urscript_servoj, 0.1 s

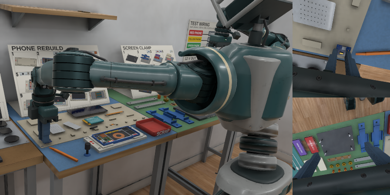R joints 126 68 -91 124 -60 108 -119, 312 -272 271, 0 0 -100, 0 100 0, 110. L joints 104 72 -120 88 -85 73 -75, 443 469 21, -1 0 -100, -100 -2 1, 19. Torso joints 366. Base. Camera -346 793 460, 68 -67 -31, -67 -73 11
servoj([2.1922, 1.1909, -1.5916, 2.1662, -1.0499, 1.8885, -2.0832]) # right
rq_move(0) # right
servoj([1.8118, 1.2565, -2.1023, 1.5354, -1.4836, 1.2820, -1.3079]) # left
rq_move(210) # left
set_torso([0.366])
set_base([0.000, 0.000, 0.0000])

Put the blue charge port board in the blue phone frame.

servoj([1.8117, 1.2557, -2.1023, 1.5343, -1.4832, 1.2819, -1.3083]) # left
rq_move(236) # left
